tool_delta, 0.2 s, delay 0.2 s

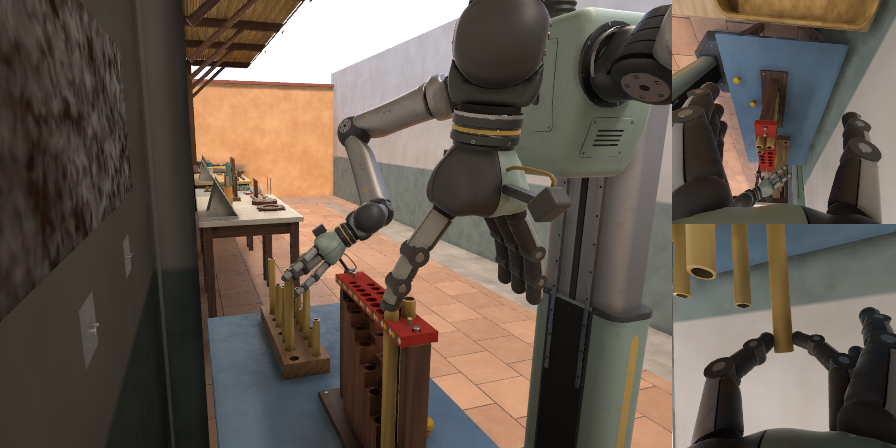R -107 328 1023, -81 57 -10, 12 0 -99, 16, tips 0 -19 145, 23 83 143, 0 15 146, -23 82 143. L 127 151 426, -4 99 16, -95 1 -30, 126, tips 0 76 145, 23 -74 147, 0 -74 147, -23 -74 147. Base. Camera 567, 0 20 98, 100 0 0

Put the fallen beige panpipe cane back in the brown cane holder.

R499500500500500500502t500499500i500500500m500501500r500500500 L500500500 B500500500
